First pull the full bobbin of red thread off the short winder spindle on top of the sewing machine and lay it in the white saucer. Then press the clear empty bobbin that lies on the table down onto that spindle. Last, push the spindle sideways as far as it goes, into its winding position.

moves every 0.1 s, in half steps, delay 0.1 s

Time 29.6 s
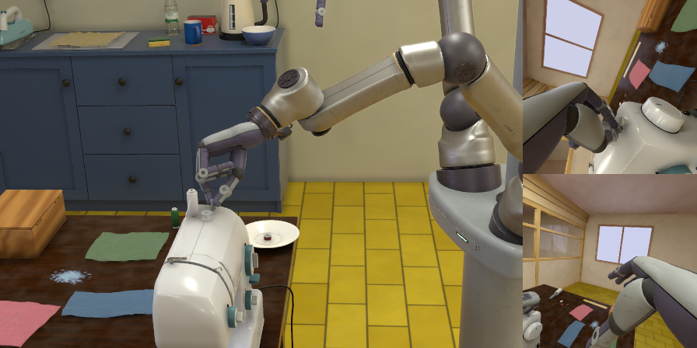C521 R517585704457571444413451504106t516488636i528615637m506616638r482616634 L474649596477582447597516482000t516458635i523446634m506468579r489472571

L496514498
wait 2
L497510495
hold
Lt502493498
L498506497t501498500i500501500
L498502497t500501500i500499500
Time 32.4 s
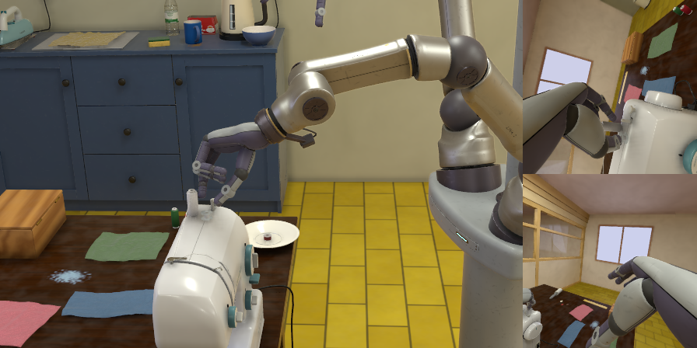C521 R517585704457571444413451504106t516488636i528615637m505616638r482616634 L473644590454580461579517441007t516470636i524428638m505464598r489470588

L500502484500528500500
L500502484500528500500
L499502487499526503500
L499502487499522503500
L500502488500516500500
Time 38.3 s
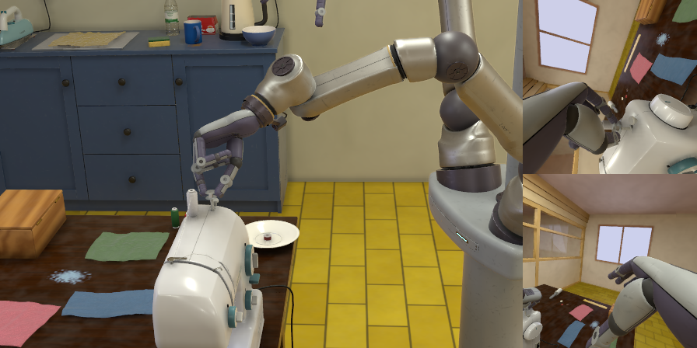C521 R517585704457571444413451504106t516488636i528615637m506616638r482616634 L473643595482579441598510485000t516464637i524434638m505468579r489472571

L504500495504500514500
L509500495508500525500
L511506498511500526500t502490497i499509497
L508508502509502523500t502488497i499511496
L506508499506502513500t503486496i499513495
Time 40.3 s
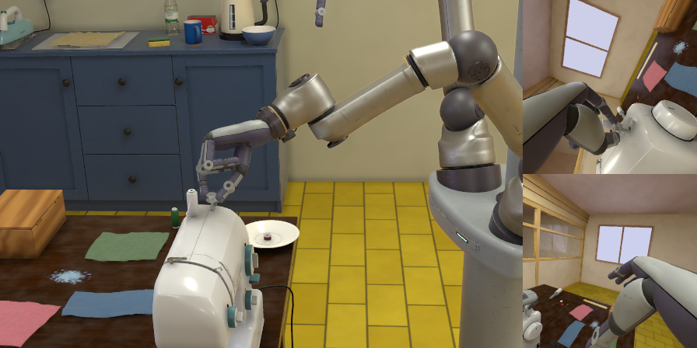C521 R517585704457571444413451504106t516488636i528615637m505616638r482616634 L474645595470578445595526485000t516464636i524435638m505468579r489472571

L497504502493500481500t504483495i499515494
L499506503494500487500t504481494i498517493
L499508503498500492500i499518493
L499510498t505483495i499517494
L499512498t506481494i499519492
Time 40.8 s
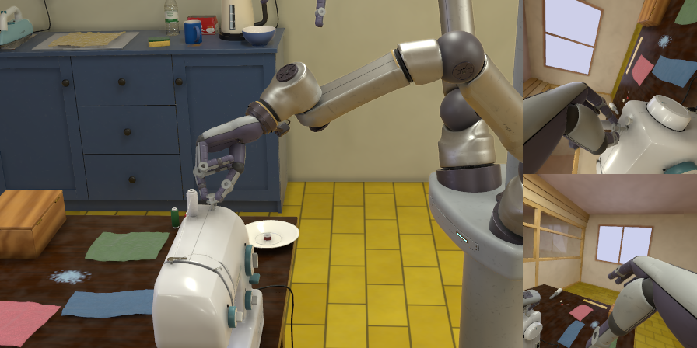C521 R517585704457571444413451504106t516488636i528615637m506616638r482616634 L474646595479579442598514484000t515463636i524435638m506468579r489472571

hold
L500506500
hold
hold
L499512498
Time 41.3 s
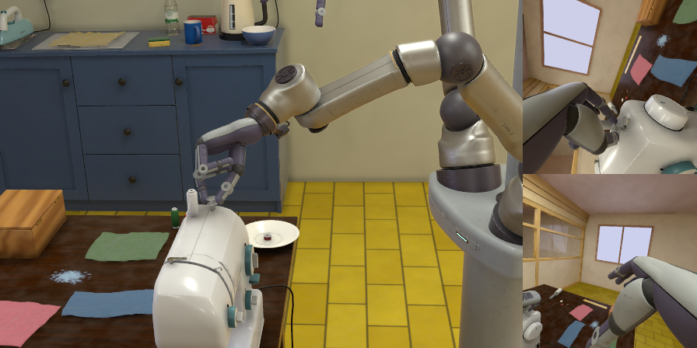C521 R517585704457571444413451504106t516488636i528615637m506616638r482616634 L474647595480579442598514484000t515463636i524435638m506468579r489472571

L499518498
L500522500
L500520500
L499514498
hold
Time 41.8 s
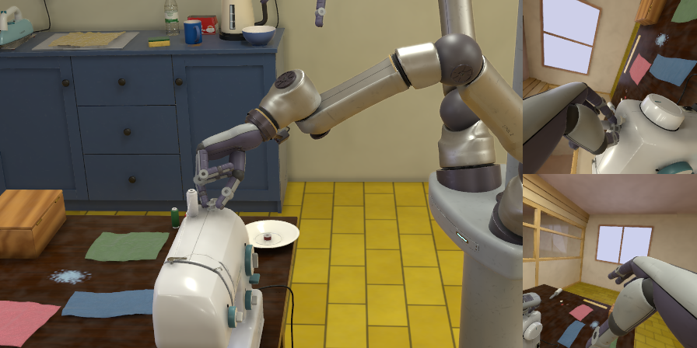C521 R517585704457571444413451504106t516488636i528615637m505616638r482616634 L474650595479579442598514484000t514463636i524436638m506468579r489472571

hold
L500506500
L500502500t508481494
L499502503500500500500
L501502506
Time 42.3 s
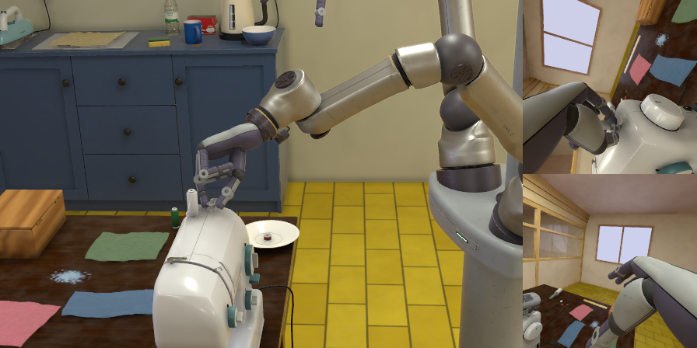C521 R517585704457571444413451504106t516488636i528615637m505616638r482616634 L474649595480579442598514484000t515463636i524435638m505468579r489472571

L502502511
L502502511
hold
L501502509
hold
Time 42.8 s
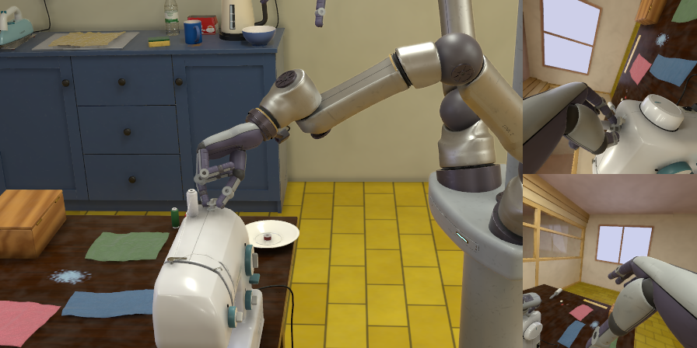C521 R517585704457571444413451504106t516488636i528615637m505616638r482616634 L474649596480579442598514485000t515463636i524435638m506468579r489472571

hold
L501502513
L500502516
Lt509480493
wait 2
L500500504t505490497i499509497
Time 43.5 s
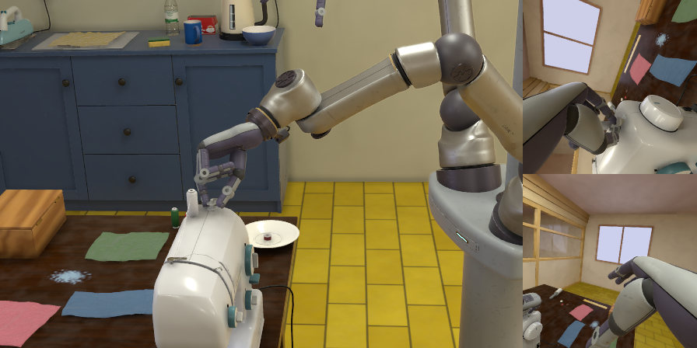C521 R517585704457571444413451504106t516488636i528615637m506616638r482616634 L474649596480579442598514485000t514463636i524435638m506468578r489472571

L498498489t498501500i500497501
L497500483t494505501i501494502
L496502481t494505501i501494501
L498502480t495503500i501495500
R500500500 L497502483t497502500i500497500
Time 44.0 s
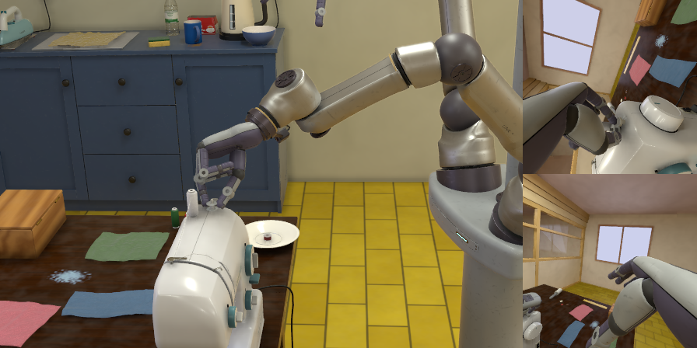C521 R517585704457571444413451504106t516488636i528615637m505616638r482616634 L473649595480579442598514484000t517466637i524434638m506468578r489472571

L499500491t500505500i501494500m500499508r500499507
Lt501504500i500494500m500498510r500499510
Lt502503500i501494500m500498510r500498512
Lt502496500i500502500m500496514r500497512
R500500500 Lt501495500i500503500
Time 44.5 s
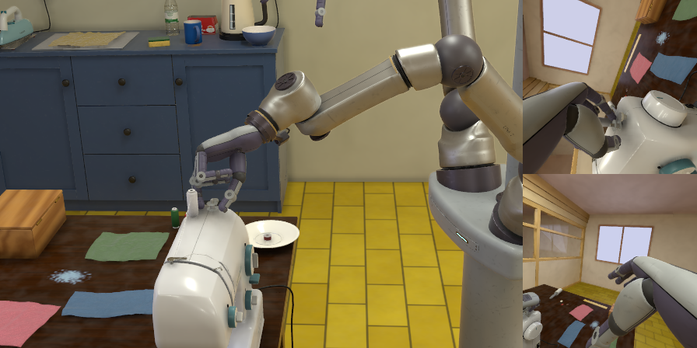C521 R517585704457571444413451504106t516488636i528615637m506616638r482616634 L473650593480579442598514484007t516470636i525426638m506467588r489471581

hold
Lt500496500i499503500
Lt500497500i500503500
Lt500497500i500503500
Lt500496500i500503500
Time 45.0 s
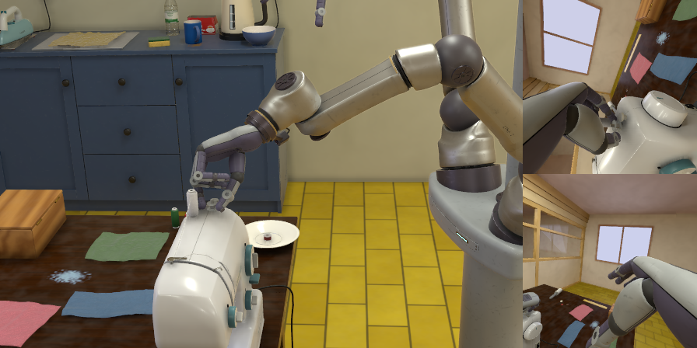C521 R517585704457571444413451504106t516488636i528615637m505616638r482616634 L473650593479579442598514484000t516464637i524431638m505464598r489469588

Lt500501500i500504500
Lt500497499i500502499
L499500498t501491497i499508497m500502496r500501496
Lt501489497i499509497m500502495r500502495
Lm500502495
Lm500502495r500501495
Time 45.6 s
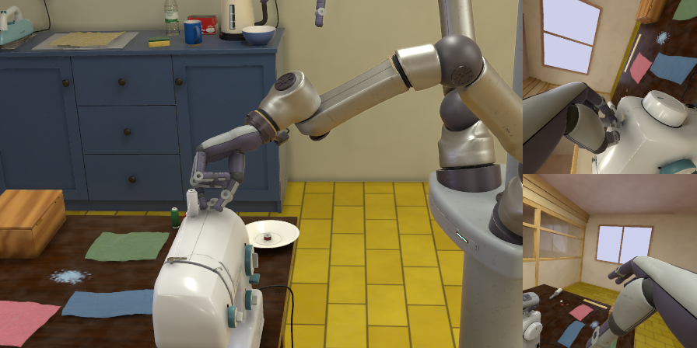C521 R517585704457571444413451504106t516488636i528615637m506616638r482616634 L473650593479579442598514484000t516462636i524434637m505464596r489470584

Lm500502495r500501495
Li499508497m500502495r500501495
L501500502t501491497m500502495r500501495
L501500506m500502495r500501495
L502500508t501490497i499509497m500502495r500501495
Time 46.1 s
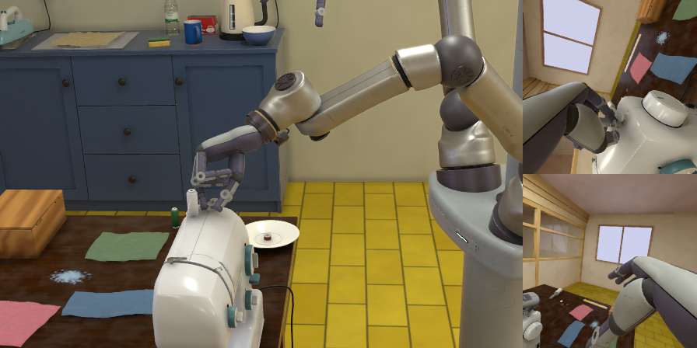C521 R517585704457571444413451504106t516488636i528615637m506616638r482616634 L473650593479579442598514484000t516462636i524435637m505466592r489472577

L502500511t502487496i499511496m500502495r500500495
L502502515t503485496i499514495m500501495r500500496
L503502517t504483495i499517494m500501495
L504502519t504481493i498519492m500501495
Lt505479492i498522490m500501495r500500499
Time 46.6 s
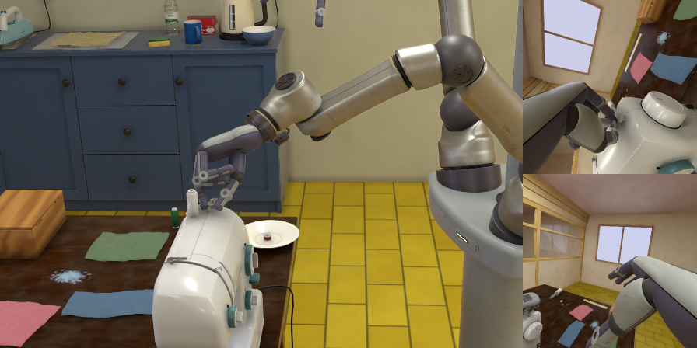C521 R517585704457571444413451503106t516488636i528615637m505616638r482616634 L474650594480579442598514485000t514461636i524434638m505466588r489472571

Lm500501495
Lt506480493m500501495
L502502511i498520491m500501495
hold
L501502513i498521491m500501495
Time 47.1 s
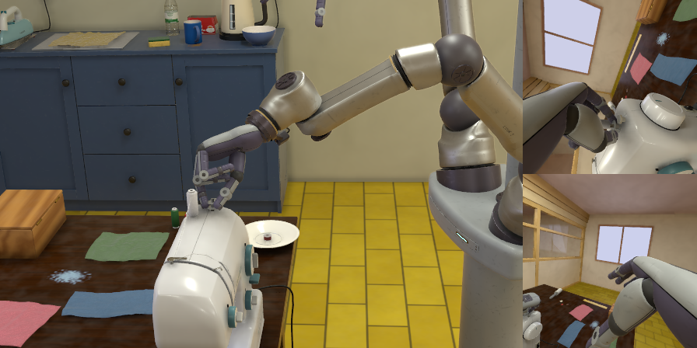C521 R517585704457571444413451504106t516488636i528615637m505616638r482616634 L474650595479579442598514485000t514460636i524435637m506466585r489472570

L502502515
hold
Lt508480492i498520491m500501497
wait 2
L501502509t504490497i499511496m500501499
L500502504t500500501i500501500m500500501
L501502502t500501500i500499500
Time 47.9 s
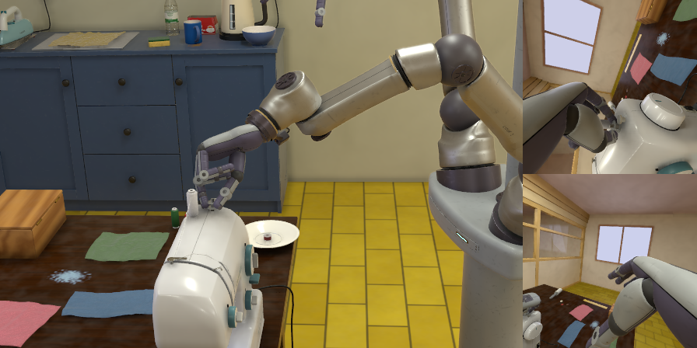C521 R517585704457571444413451504106t516488636i528615637m506616638r482616634 L474650595479579442598515485000t513460636i524435637m505467581r489472570

L501500502t500501500i500498500
Lt500501499i500498500
L501498502t500502500i500497500
R500500500 L500498500t502511500i501490500m500499504r500500507
Lt503516500i502486500m500500509r500499510
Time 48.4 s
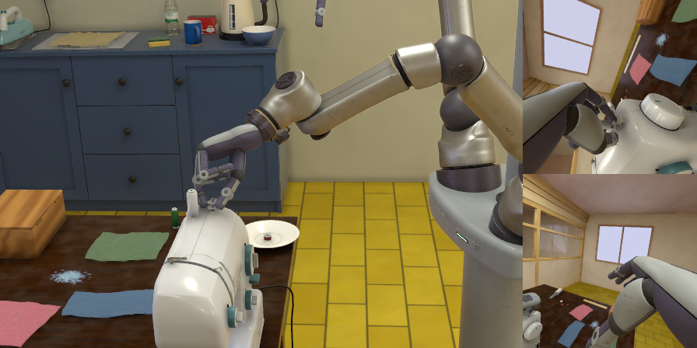C521 R517585704457571444413451504106t516488636i528615637m505616638r482616634 L474649595479579442598514484000t513464636i524431638m506466582r489472570

Lt503513500i501490500m500498510r500497512
Li500496500m500498509r500498510
L500498500m500498508r500498508
L501490502m500499506
L502478508t500503500i500497500r500499503
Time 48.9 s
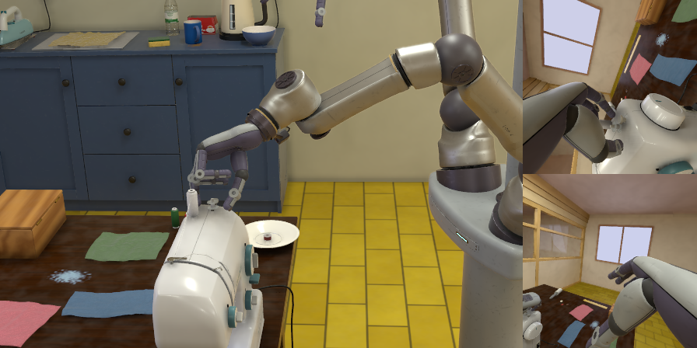C521 R517585704457571444413451504106t516488636i528615637m506616638r482616634 L474649595479579442598514484019t516478636i525420638m505464596r489470586

L506460517t500508500i501492500
L511448530t500514500i501486500
L517440551t500517500i501483500m500500501
L522442564t501518500i502482500
L522450564t501518500i502483500
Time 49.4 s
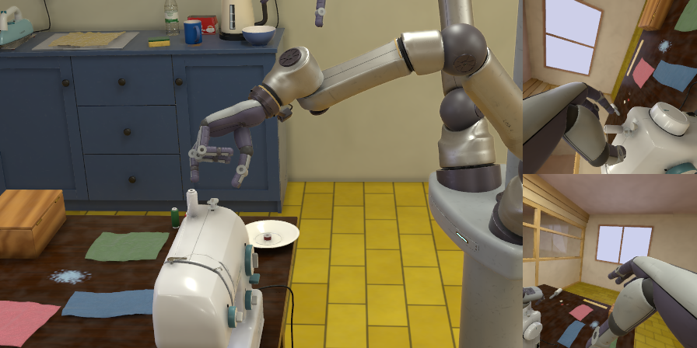C521 R517585704457571444413451504106t516488636i528615637m506616638r482616634 L476636604479579442598514484042t516493637i527404638m506464598r489469588

L519460554t500516499i501485499
L512472539t500511499
L507482524
L503492510i500498500
hold
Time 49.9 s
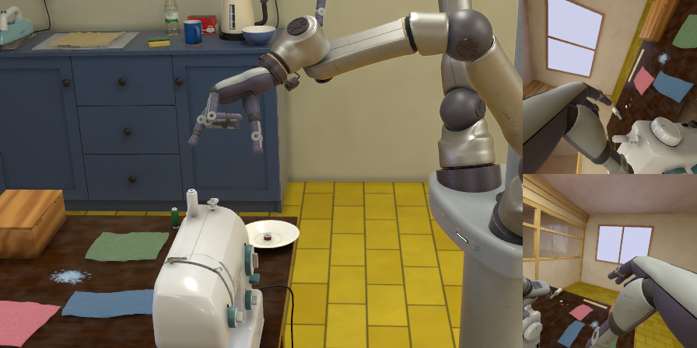C521 R517585704457571444413451504106t516488636i528615637m505616638r482616634 L480628615479579442598514484070t516513636i528387637m505464599r489469588

hold
L500500500
hold
hold
hold
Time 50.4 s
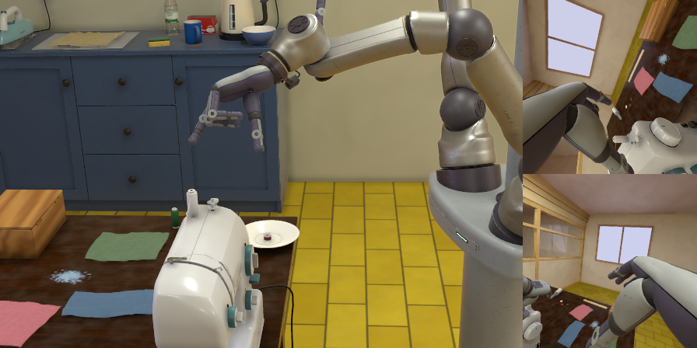C521 R517585704457571444413451504106t516488636i528615637m506616638r482616634 L480628615479579442598514484071t516513636i528385637m505464599r489469588

hold
hold
hold
hold
hold
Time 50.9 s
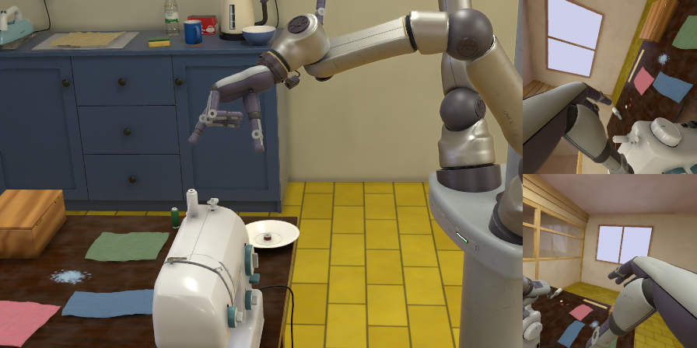C521 R517585704457571444413451504106t516488636i528615637m505616638r482616634 L480628615479579442598514484071t516513636i528385637m506464599r489469588

done
